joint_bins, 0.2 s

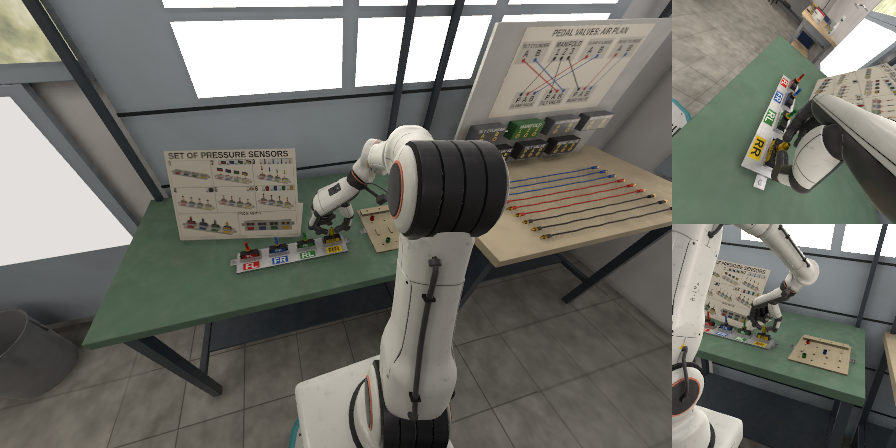R joints 17 16 103 15 85 -141, 552 -18 914, 2 0 -100, 14 99 0, 6, tips 24 46 155, 25 87 157, 9 61 105, -14 57 94, -31 55 84. Torso joints 422. Base. Camera 20 131 1492, 68 -21 -70, -30 -95 0

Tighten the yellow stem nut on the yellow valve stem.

124 139 112 108 154 99 12 128 128 128 128 128 128 128 128 128 128 128 128 128 128 128 128 128 128 128
